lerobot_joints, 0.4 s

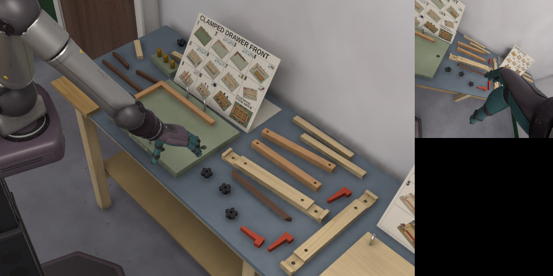R joints 68 25 28 123 -117 -16 76, 415 -216 329, 0 0 -100, 100 0 0, 96, tips 15 -12 123, 21 106 124, 4 106 125, -13 107 122, -28 104 102. Torso joints 937. Base. Camera 73 -1204 1440, 29 64 -71, 91 -41 0
{"j1.pos": 68.0, "j2.pos": 25.3, "j3.pos": 27.7, "j4.pos": 122.7, "j5.pos": -117.3, "j6.pos": -15.7, "j7.pos": 76.1, "grip.pos": 100, "thumb_x.pos": 14.9, "thumb_y.pos": -12.0, "thumb_z.pos": 123.1, "index_x.pos": 21.1, "index_y.pos": 105.6, "index_z.pos": 124.3, "middle_x.pos": 3.9, "middle_y.pos": 106.3, "middle_z.pos": 125.3, "ring_x.pos": -12.6, "ring_y.pos": 106.7, "ring_z.pos": 121.6, "little_x.pos": -28.2, "little_y.pos": 104.3, "little_z.pos": 102.2, "t1.pos": 937.0, "forward.pos": 0.0, "left.pos": 0.0, "turn_left.pos": 0.0}

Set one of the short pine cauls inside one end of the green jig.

{"j1.pos": 68.2, "j2.pos": 25.7, "j3.pos": 28.0, "j4.pos": 122.7, "j5.pos": -117.1, "j6.pos": -15.4, "j7.pos": 75.8, "grip.pos": 100, "thumb_x.pos": 14.9, "thumb_y.pos": -12.0, "thumb_z.pos": 123.1, "index_x.pos": 21.1, "index_y.pos": 105.6, "index_z.pos": 124.3, "middle_x.pos": 3.9, "middle_y.pos": 106.3, "middle_z.pos": 125.3, "ring_x.pos": -12.6, "ring_y.pos": 106.7, "ring_z.pos": 121.6, "little_x.pos": -28.2, "little_y.pos": 104.3, "little_z.pos": 102.2, "t1.pos": 931.0, "forward.pos": 0.0, "left.pos": 0.0, "turn_left.pos": 0.0}
